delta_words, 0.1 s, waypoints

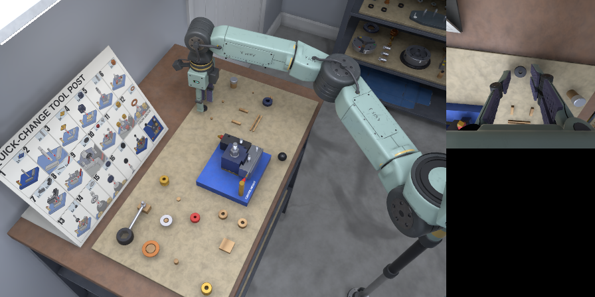R -50 860 819, 0 100 1, 32 -1 95, 38. Base. Camera 906, 1 80 60, 100 -1 0

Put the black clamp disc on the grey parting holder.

R down 12 cw 1 B501500500
